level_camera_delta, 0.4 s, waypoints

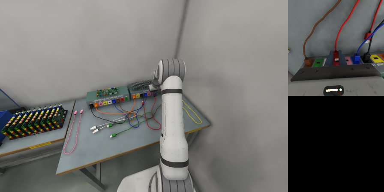R 94 594 732, -5 98 17, -96 0 -27, 17. Base. Camera 644, 0 64 77, 100 0 0

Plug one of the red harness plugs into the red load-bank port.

R495501512500500500483 B500500500
